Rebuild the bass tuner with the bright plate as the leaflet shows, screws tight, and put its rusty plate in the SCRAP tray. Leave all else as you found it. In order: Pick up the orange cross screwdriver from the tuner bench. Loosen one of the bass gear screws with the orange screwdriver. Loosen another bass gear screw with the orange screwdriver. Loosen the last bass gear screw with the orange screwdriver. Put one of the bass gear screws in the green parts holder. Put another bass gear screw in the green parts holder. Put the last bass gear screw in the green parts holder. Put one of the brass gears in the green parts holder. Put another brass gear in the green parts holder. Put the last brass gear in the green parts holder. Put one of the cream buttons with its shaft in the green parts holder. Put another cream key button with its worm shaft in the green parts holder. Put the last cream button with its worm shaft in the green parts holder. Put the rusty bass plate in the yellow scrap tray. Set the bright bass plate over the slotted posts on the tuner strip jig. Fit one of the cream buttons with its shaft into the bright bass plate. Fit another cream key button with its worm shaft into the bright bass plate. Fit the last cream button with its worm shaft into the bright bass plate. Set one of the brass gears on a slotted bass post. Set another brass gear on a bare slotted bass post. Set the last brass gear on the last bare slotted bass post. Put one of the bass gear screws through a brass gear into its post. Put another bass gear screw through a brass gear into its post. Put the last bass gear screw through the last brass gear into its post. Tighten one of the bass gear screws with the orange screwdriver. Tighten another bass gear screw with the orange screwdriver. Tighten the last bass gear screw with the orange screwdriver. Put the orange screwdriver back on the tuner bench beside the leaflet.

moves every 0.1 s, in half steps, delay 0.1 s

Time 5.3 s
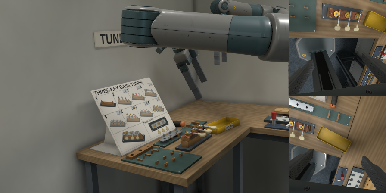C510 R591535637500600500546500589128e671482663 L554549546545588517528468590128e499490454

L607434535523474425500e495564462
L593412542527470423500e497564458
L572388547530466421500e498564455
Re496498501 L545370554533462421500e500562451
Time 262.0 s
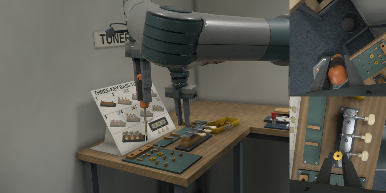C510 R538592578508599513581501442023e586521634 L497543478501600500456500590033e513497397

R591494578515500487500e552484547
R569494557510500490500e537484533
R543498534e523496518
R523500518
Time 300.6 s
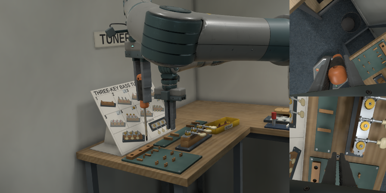C510 R524594574499600500581501442008e586522634 L497543478501600500456500590033e513497397

R636488583e618486589
R627492577
R602494563
R576494547
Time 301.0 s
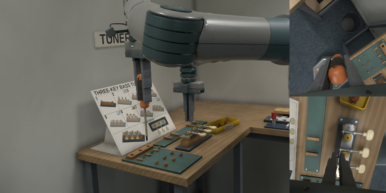C510 R545591588499600500581501442008e605519649 L497543478501600500456500590033e513497397

R547496528
R524498513
hold
hold
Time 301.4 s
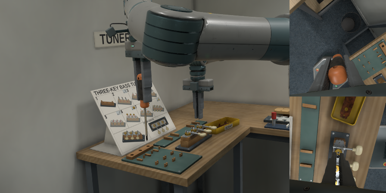C510 R555590594500600500581500442008e615519654 L497543478501600500456500590033e513497397

hold
hold
R502512499
R499528496
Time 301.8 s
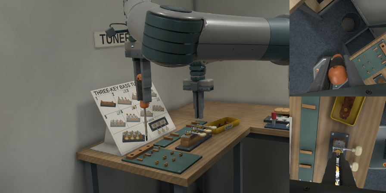C510 R555590594500600500581500442008e615519654 L497543478501600500456500590033e513497397

R498538494
R498538494
R501528494
R502518496
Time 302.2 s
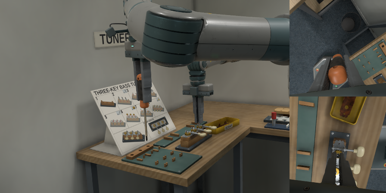C510 R555596593500600500581500442008e614522653 L496543478501600500456500590033e513497397

R502508499
R502506499
R502506499
R503506500
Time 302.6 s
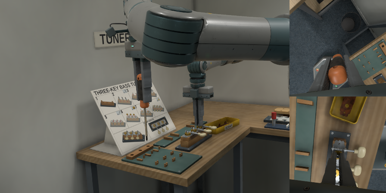C510 R555598593500600500581500442008e614523653 L497543478501600500456500590033e513497397

R503504500
hold
hold
R503500500500500500510 L513502522
R503498500 L524506549500496500500
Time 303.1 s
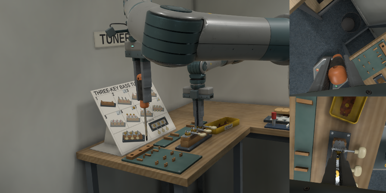C510 R555599593500600500581500442008e614524653 L497543478501600500456500590033e513497397

R503488500 L542512585500494500500
R504474502 L554516613500490500500e453490601
R511450512 L565520635500488500500
R523434530 L570522646500486500500
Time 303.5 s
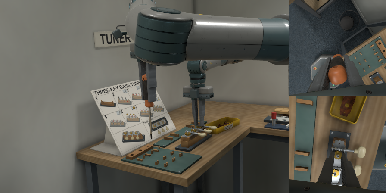C510 R555598593500600500581500442018e614523653 L501545489501600500454500589033e508496406

R547436565e573454539 L574524651503486500500
R574454599e615458549 L575524653503486500500
R591472624 L575524653503486500500
R602486636 L575524653500486500500
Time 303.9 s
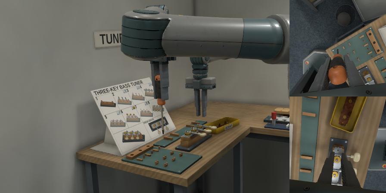C510 R560588601500600500581501442018e623517658 L512550512501600500447501585033e500495430

R604492639 L575526653500488500500
R604494639 L574526651502488499500
R600496633 L571524651503486500500
R593496623 L571524648503486500500
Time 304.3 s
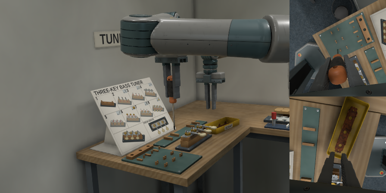C510 R576587624500600500581500442018e651513665 L524554537501600499441501581033e498496457

R577496600 L567522641503486500500
R557496575 L561522630503488500500
R533496543 L548518603503490500500e534502608
Re516490499 L535512575e529502580
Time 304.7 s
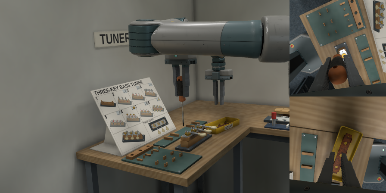C510 R590587642500600500581500442018e671511665 L535558561501600499435501576033e502497483

R505496504500500500500 L520506542
L510500518503498500500
hold
hold
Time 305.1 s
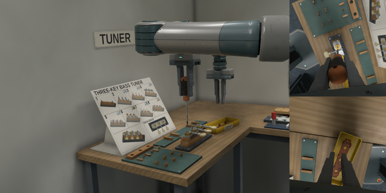C510 R591586645500600500581500442018e674510665 L539560571501600500433500574033e506497493

hold
R500498497 L500498497
hold
R499498496 L499498496
R498496494 L498498494
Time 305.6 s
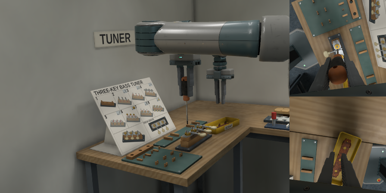C510 R591586644500600500581500442018e674510665 L539560572501600500432500574033e506497493

R498496494 L498498494
hold
hold
hold
L501516494498494501500
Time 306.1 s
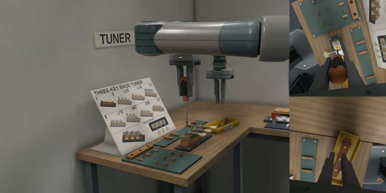C510 R591586644500600500581500442018e673510665 L539560571501600500432500574033e506498492

L501532494498490501500
L501540494498488501500
L501534494
L502526496
